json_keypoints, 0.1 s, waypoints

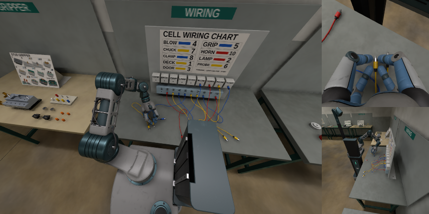R 61 -316 41, -32 50 -80, 90 -11 -42, 24, tips 0 -22 158, 21 0 158, 0 21 157, -21 0 157. Base. Head -83 52. Camera -51 87 736, 7 -62 -78, -99 -12 0
{"arm": {"points": [98.9, -376.2, 137.3, 41.0, -313.6, 50.0, 80.8, -318.4, 31.4], "thumb": [0.0, -21.8, 157.6], "index": [21.4, 0.0, 157.5], "middle": [0.0, 21.5, 157.2], "ring": [-21.4, 0.0, 157.2]}, "base": [0.0, 0.0, 0.000], "head": [-1.450, 0.902]}

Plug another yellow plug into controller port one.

{"arm": {"points": [98.8, -374.0, 123.1, 42.1, -311.8, 35.2, 78.8, -316.1, 17.9], "thumb": [0.0, -20.0, 157.6], "index": [19.7, 0.0, 157.5], "middle": [0.0, 19.6, 157.2], "ring": [-19.7, 0.0, 157.2]}, "base": [0.2, 0.0, 0.000], "head": [-1.447, 0.901]}
